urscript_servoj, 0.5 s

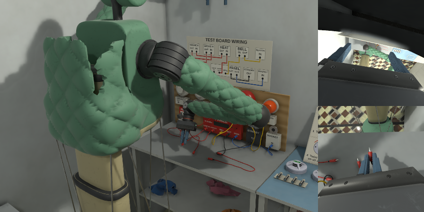R joints 52 24 -89 100 83 -97 -115, 500 21 70, -54 -14 -83, -24 97 -1, 10. L joints 126 18 -108 68 123 -97 47, 883 37 812, 0 0 -100, 0 -100 0, 110. Torso joints 922. Camera -861 -1030 921, 70 63 -34, 65 -76 -6
servoj([0.9073, 0.4144, -1.5513, 1.7413, 1.4496, -1.7011, -2.0154]) # right
rq_move(231) # right
servoj([2.1922, 0.3118, -1.8918, 1.1921, 2.1470, -1.6899, 0.8195]) # left
rq_move(0) # left
set_torso([0.922])

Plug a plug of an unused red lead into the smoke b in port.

servoj([0.7781, 0.5420, -1.4035, 2.0200, 1.4161, -1.4298, -1.2893]) # right
rq_move(255) # right
servoj([2.1911, 0.3098, -1.8921, 1.1875, 2.1469, -1.6913, 0.8169]) # left
